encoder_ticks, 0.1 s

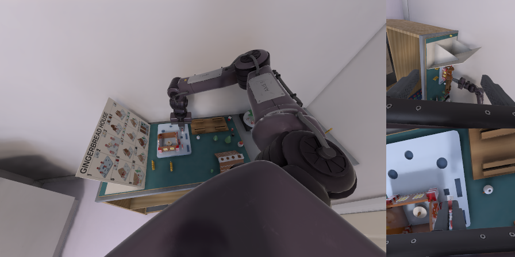R joints 94 44 -119 84 -64 5 -14, 520 -282 108, 0 0 -100, -58 -82 0, 5. L joints 105 146 -86 122 -72 48 138, 262 440 365, 66 -56 -50, 45 -23 86, 110. Torso joints 859. Base. Head -38 52. Camera 113 -45 713, 48 -38 -79, -61 -79 0
3113,2548,696,3004,1318,2108,1888,5,3244,3707,1068,3439,1228,2590,3616,110,859,0,0,2048,1617,2640

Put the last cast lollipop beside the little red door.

3085,2516,686,2968,1347,2108,1834,0,3244,3708,1068,3440,1227,2591,3616,110,859,0,0,2048,1617,2640
